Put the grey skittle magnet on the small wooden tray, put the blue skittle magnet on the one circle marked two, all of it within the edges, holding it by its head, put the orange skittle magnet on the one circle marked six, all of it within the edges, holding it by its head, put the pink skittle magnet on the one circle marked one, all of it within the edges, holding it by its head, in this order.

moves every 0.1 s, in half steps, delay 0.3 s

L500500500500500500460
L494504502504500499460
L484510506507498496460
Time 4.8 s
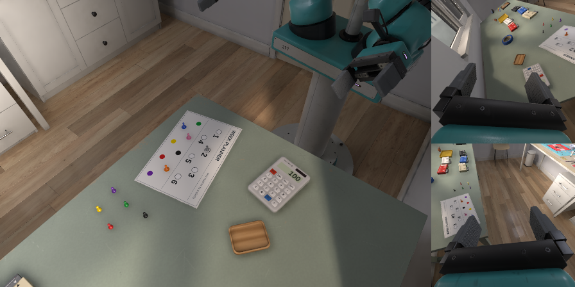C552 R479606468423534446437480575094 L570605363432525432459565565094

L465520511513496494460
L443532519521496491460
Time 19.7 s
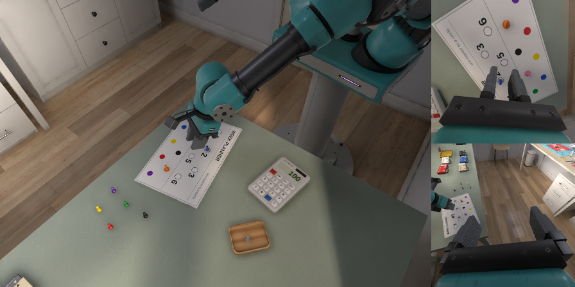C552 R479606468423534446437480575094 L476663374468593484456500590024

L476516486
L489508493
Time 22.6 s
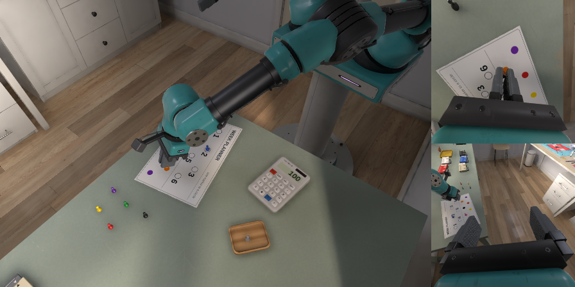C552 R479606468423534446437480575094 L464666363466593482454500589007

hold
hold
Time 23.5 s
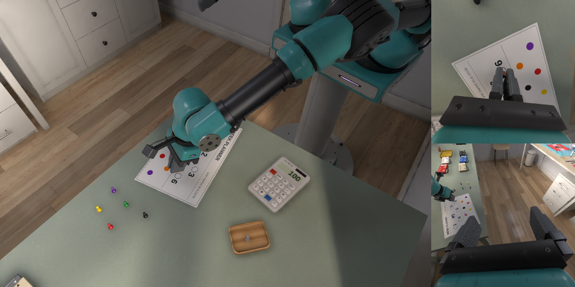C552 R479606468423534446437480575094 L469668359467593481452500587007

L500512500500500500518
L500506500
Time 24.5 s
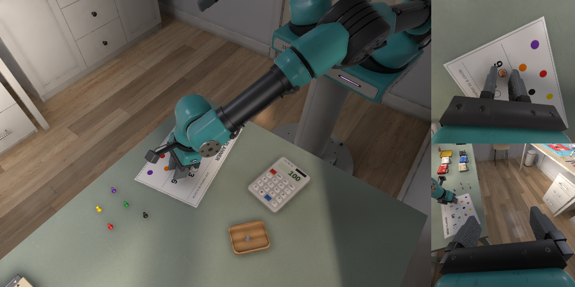C552 R479606468423534446437480575094 L469671359467593481451500587025

L524484595502508499500
L526498603500510497500
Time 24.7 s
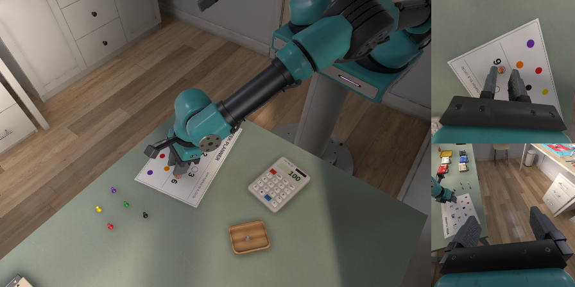C552 R479606468423534446437480575094 L470665362467592482452500588025

L526502598502510496500
L519508586503510497500
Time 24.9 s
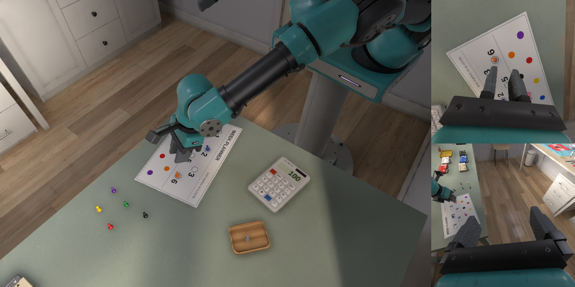C552 R479606468423534446437480575094 L472662371467593483455500589025

L514510567502510499500
L506514542500508497500
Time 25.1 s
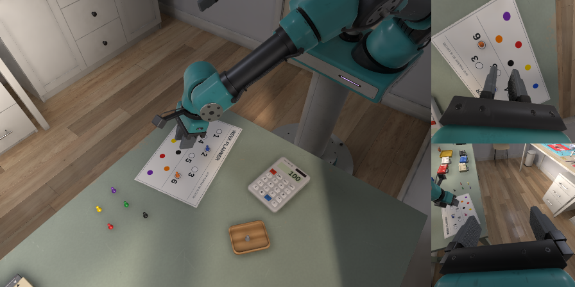C552 R479606468423534446437480575094 L475662382467593484458501591025

L501514520500506497500
L499512506
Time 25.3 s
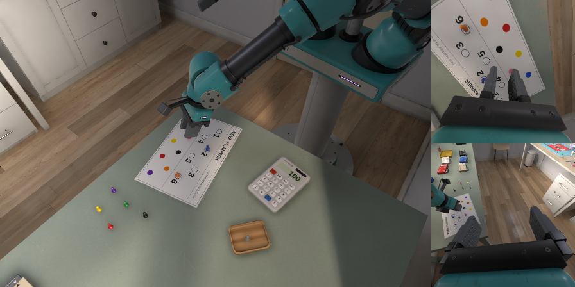C552 R479606468423534446437480575094 L477663391467593486461500592025

hold
L500500500
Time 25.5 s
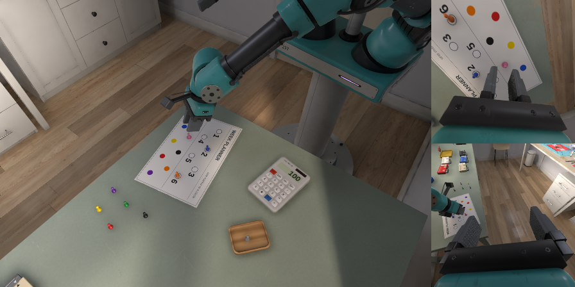C552 R479606468423534446437480575094 L478664395467594487464501593025

hold
L500502500
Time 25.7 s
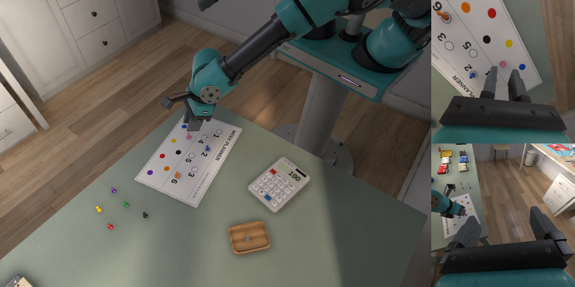C552 R479606468423534446437480575094 L478665395468594487465501594025

L497508500
L494514499
L492522496
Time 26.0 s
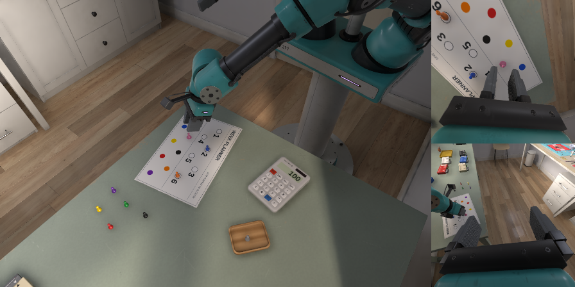C552 R479606468423534446437480575094 L478665395468594487465500594025

L491528495
L490528498
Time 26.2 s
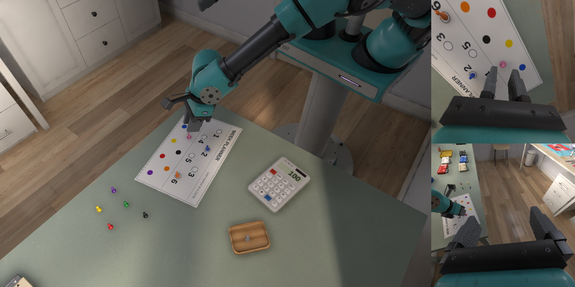C552 R479606468423534446437480575094 L477666395468594487465500594025

L492522499
L495512497
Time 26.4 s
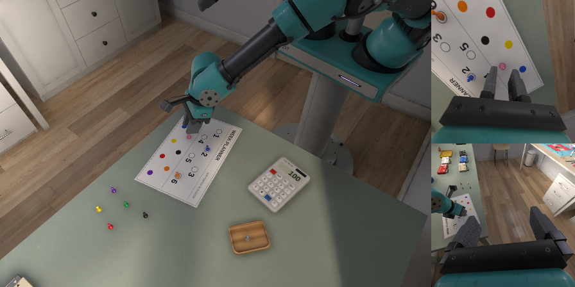C552 R479606468423534446437480575094 L476669395468594487465500594025

L497508497
hold
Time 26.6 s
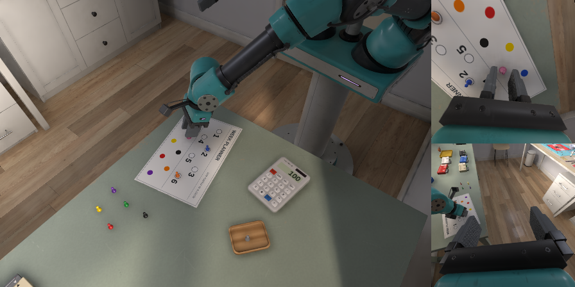C552 R479606468423534446437480575094 L475672395468594487465500594025

hold
L500500500500500500483
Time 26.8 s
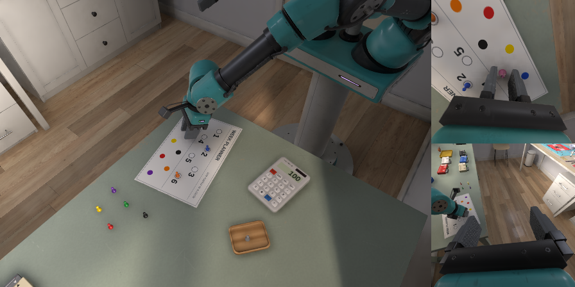C552 R479606468423534446437480575094 L475673394468594487465500594025

hold
hold
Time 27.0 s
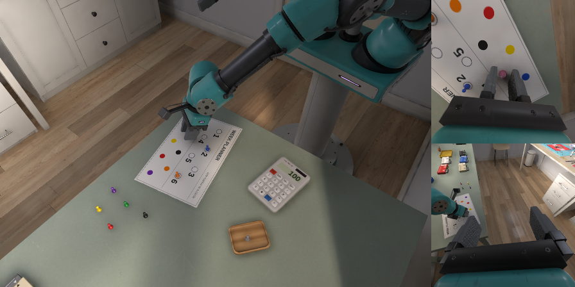C552 R479606468423534446437480575094 L475673394468594487465500594025

hold
hold
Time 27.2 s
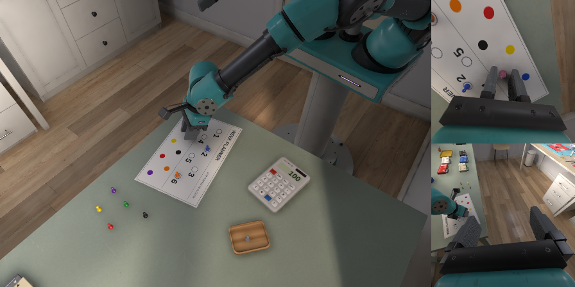C552 R479606468423534446437480575094 L475673394468594487465500594015

L500500500
L500498500
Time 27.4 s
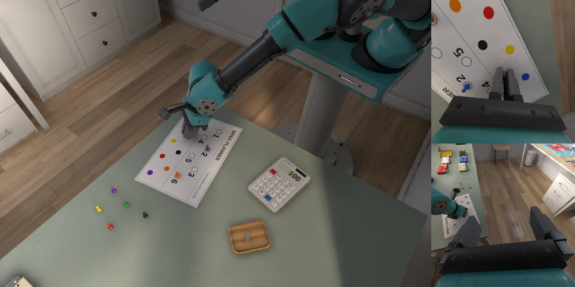C552 R479606468423534446437480575094 L475673394468594487465500594006

L500488500
L504476502
L521460506
L542452510
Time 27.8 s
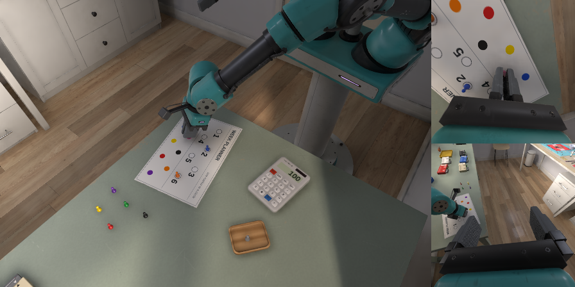C552 R479606468423534446437480575094 L475673394468594487465500594006

L567464515
L583488519502498499500
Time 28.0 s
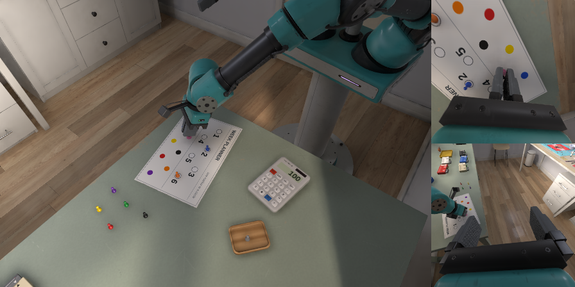C552 R479606468423534446437480575094 L476670394468594487465500594006

L579502517
L563510513500498500500
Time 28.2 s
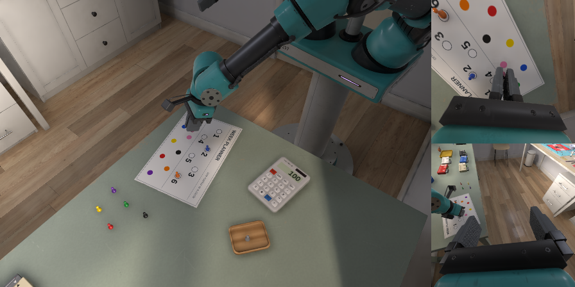C552 R479606468423534446437480575094 L481665396467594487465500594006

L539514509500498500500
L519512505
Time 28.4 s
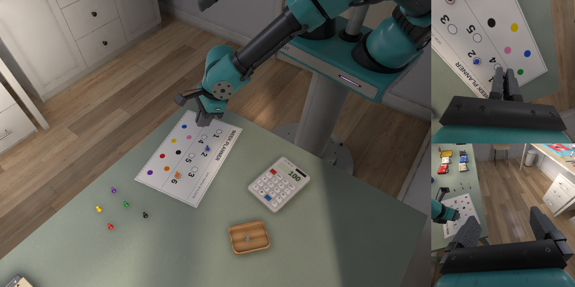C552 R479606468423534446437480575094 L491664398468594487464500593006

L507508502
L503504500
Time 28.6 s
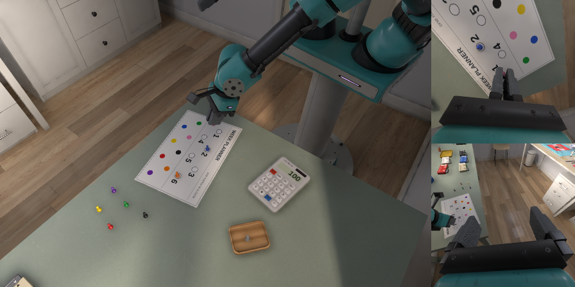C552 R479606468423534446437480575094 L496665399467594487463500593006

hold
hold
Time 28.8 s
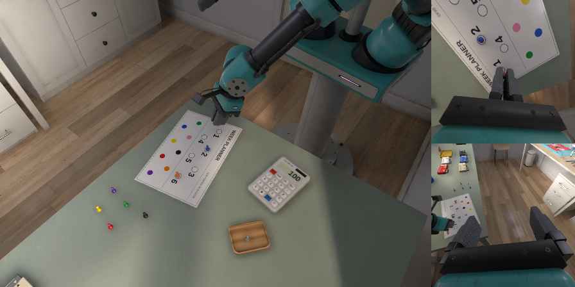C552 R479606468423534446437480575094 L498666399467594487463500593006

L500512500
L499522498
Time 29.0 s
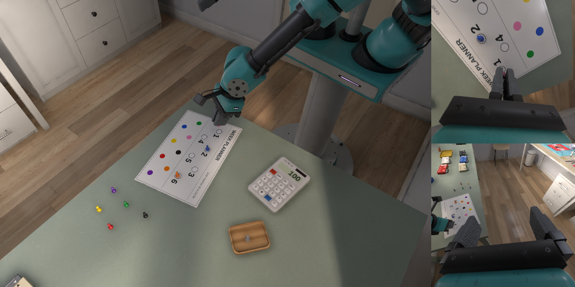C552 R479606468423534446437480575094 L498667399468594487463500593006

L499524498
L500520500
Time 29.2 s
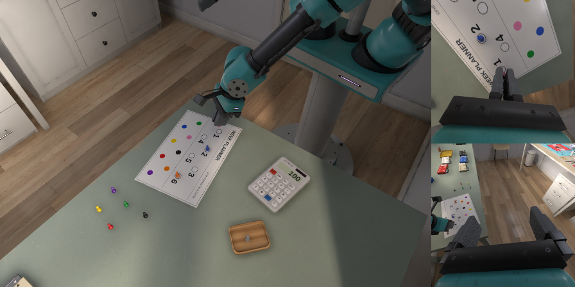C552 R479606468423534446437480575094 L498668399468594487463500593006

L500518500
L500512500500500500518
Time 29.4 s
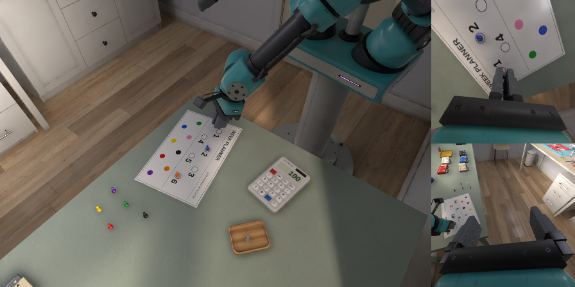C552 R479606468423534446437480575094 L498670399468594487463500593006

hold
hold
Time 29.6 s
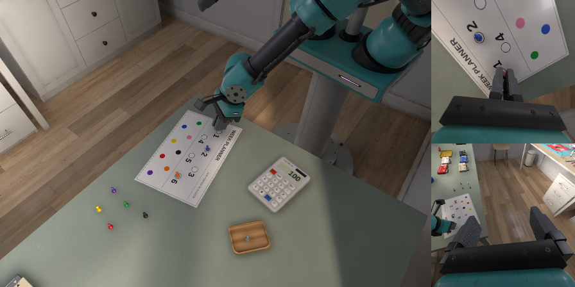C552 R479606468423534446437480575094 L498672399468594487463500593006

L500500500
L500498500
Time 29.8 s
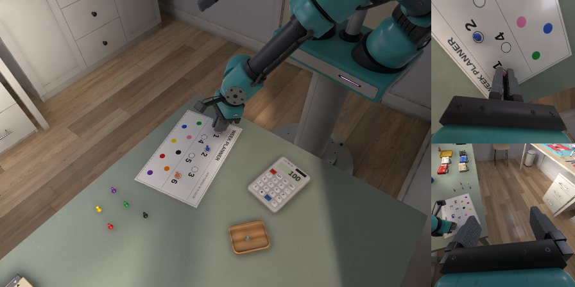C552 R479606468423534446437480575094 L498673399468594487463500593016

L500490500
L502476499500500500540
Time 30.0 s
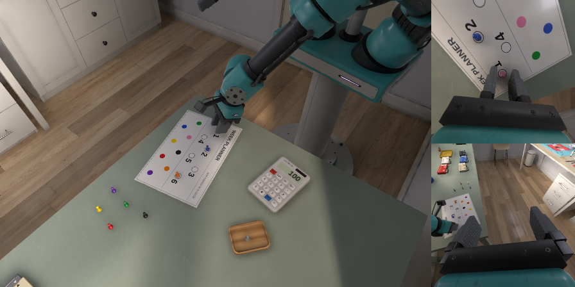C552 R479606468423534446437480575094 L498673399468594487463500593024

L503454497500498500540
L511434494502496499540
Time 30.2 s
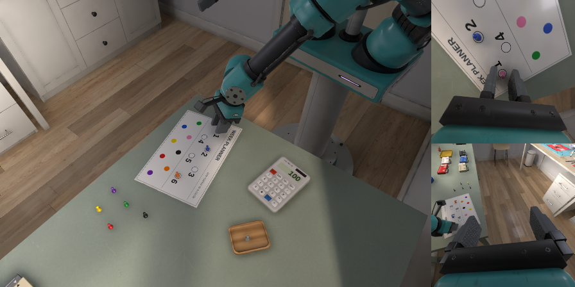C552 R479606468423534446437480575094 L498672399468594487463500593024

L531426487502494499540
L553430477500490497540
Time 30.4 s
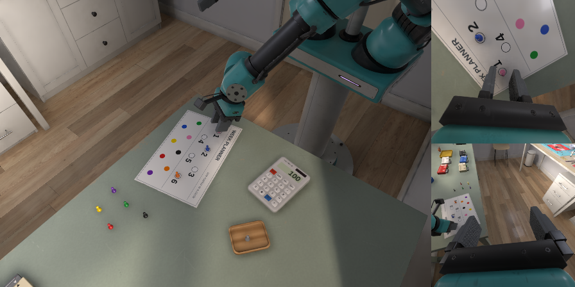C552 R479606468423534446437480575094 L498668399468594487463500593037

L568436469500490497539
L576444466502490499500
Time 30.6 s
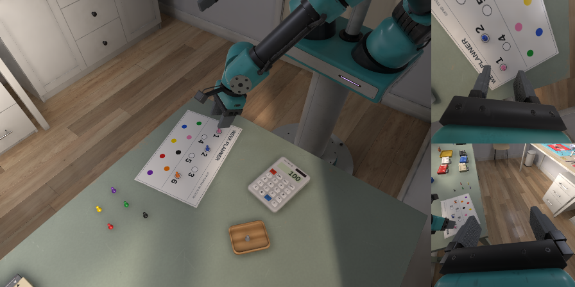C552 R479606468423534446437480575094 L501659398469594487461500592055

L577446465502490499500
L577446465502490499500
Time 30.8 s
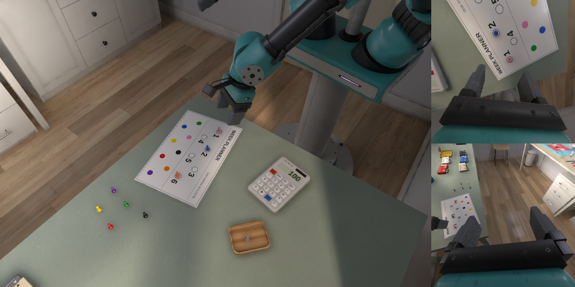C552 R479606468423534446437480575094 L508652394470594485457500590073

L576448466500490497500
L570454468500490497500
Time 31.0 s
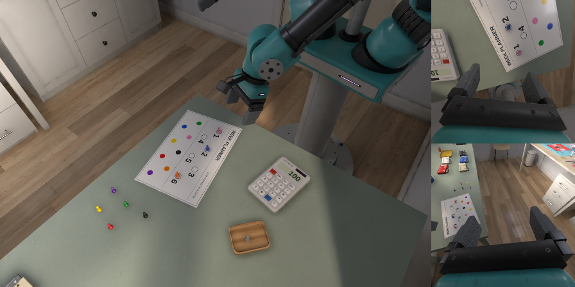C552 R479606468423534445437480575094 L517646390471594485454500589091

L558462476500490497500
L546468480502490499500
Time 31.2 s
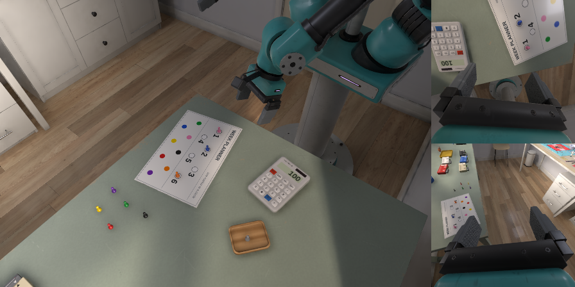C552 R479606468423534445437480575094 L526640387472595484450500587094

L530478486502492499500
L521488491
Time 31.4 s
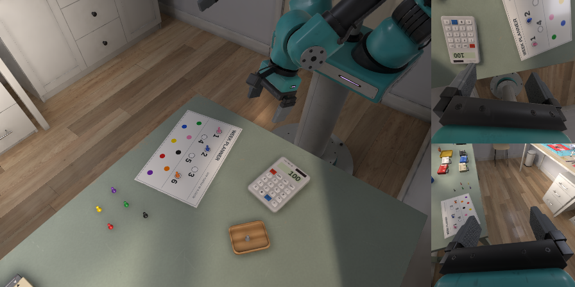C552 R479606468423534445437480575094 L532636384473595483447500585094

L507496496500498497500
hold
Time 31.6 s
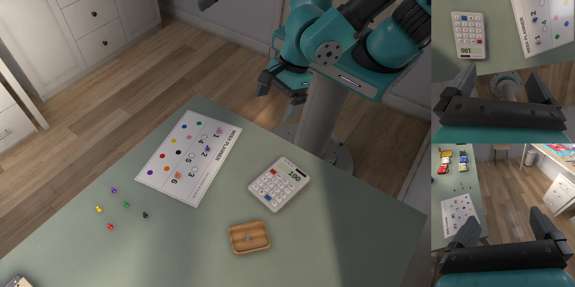C552 R479606468423534446437480575094 L536633382474595483444500583094

L500500500500500500500
hold
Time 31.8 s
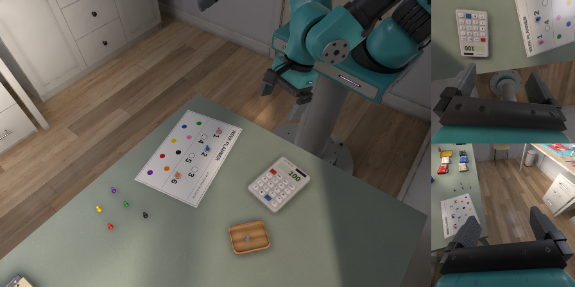C552 R479606468423534446437480575094 L537633382475595483444500583094

L500500500
hold
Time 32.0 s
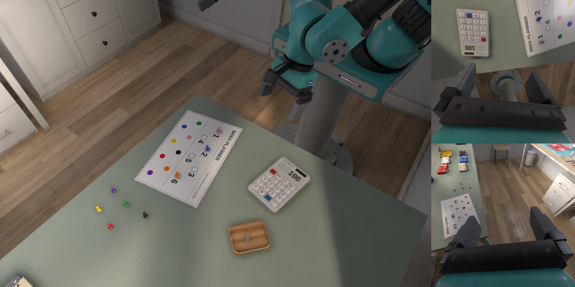C552 R479606468423534446437480575094 L537633382475595483444500583094

hold
hold
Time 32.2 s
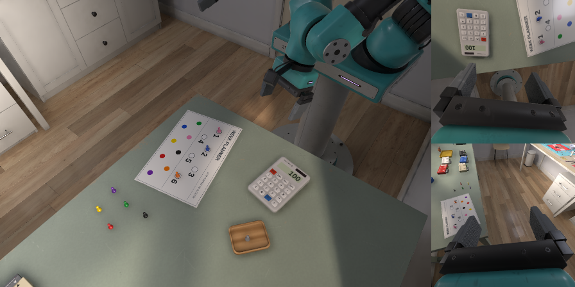C552 R479606468423534446437480575094 L537633382475595483444500583094

hold
hold
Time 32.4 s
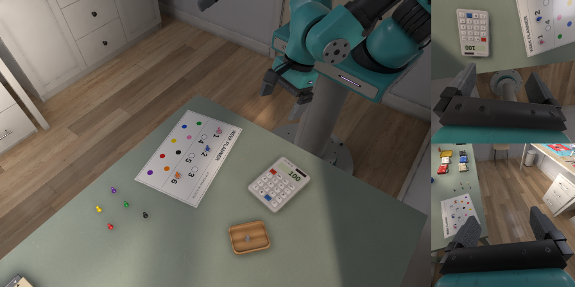C552 R479606468423534446437480575094 L537633382475595483444500583094

hold
hold
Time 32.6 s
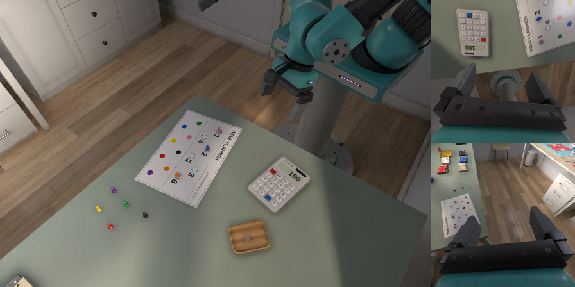C552 R479606468423534446437480575094 L537633382475595483444500583094

hold
hold
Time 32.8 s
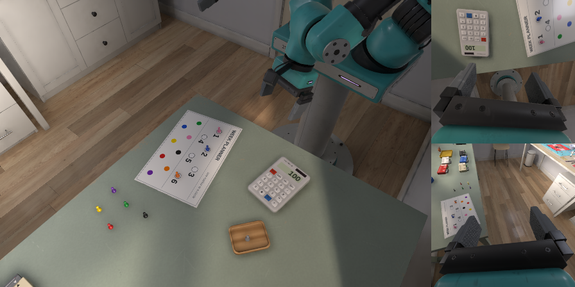C552 R479606468423534446437480575094 L537633382475595483444500583094

done
